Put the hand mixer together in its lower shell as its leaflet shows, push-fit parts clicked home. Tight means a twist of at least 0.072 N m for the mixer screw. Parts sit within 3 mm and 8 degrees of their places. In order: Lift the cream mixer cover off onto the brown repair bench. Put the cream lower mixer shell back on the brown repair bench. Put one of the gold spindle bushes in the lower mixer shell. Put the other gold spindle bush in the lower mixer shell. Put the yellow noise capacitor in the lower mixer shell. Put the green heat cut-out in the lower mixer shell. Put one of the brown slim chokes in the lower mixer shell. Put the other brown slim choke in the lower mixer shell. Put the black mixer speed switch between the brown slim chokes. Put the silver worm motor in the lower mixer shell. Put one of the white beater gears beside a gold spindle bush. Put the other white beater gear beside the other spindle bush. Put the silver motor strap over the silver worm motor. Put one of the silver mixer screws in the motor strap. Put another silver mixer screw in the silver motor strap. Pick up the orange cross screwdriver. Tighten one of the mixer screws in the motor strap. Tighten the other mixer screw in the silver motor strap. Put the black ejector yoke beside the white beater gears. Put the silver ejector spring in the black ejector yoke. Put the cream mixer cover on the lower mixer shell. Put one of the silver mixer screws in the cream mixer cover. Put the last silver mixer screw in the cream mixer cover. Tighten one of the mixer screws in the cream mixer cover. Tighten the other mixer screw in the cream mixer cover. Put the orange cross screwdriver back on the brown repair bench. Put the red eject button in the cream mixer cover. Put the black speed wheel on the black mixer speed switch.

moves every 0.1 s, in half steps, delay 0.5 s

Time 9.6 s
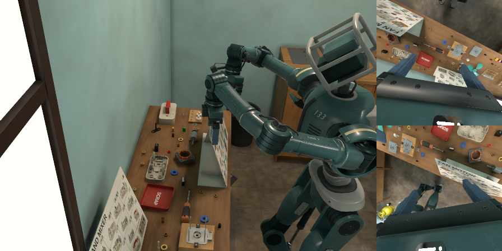C534 R545715605486595473452517586110e589694676 L528716550500600500509500400110e568672486

B500461500
B500460500
B500460500
B500460500
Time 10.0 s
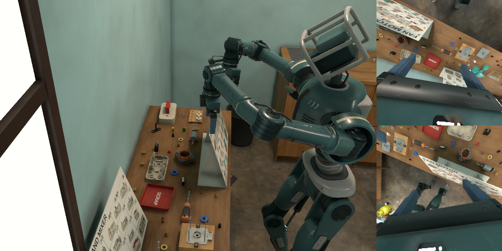C534 R544715622486595473452517586110e587694693 L526716568500600500509500400110e566672503

B500460500
B500460500
B500461500
B500461500
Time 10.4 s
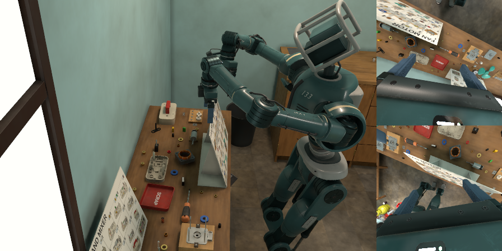C534 R542715640486595473452517586110e586694711 L525716585500600500509500400110e565672521

B500461500
B500462500
B500462500
B500463500
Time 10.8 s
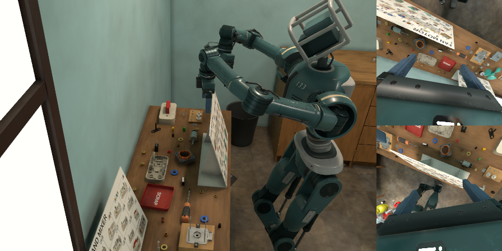C534 R541715658486595473452518586110e584694729 L523716603500600500509500400110e563672539

B500464501
B500465500
B500465500
B500466500
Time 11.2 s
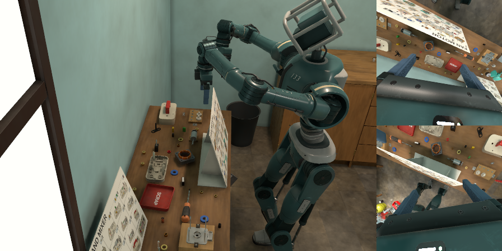C534 R540715675486595473452518586110e583694746 L522716620500600500509500400110e562672556

B500467500
B500468500
B500470500
B500471500
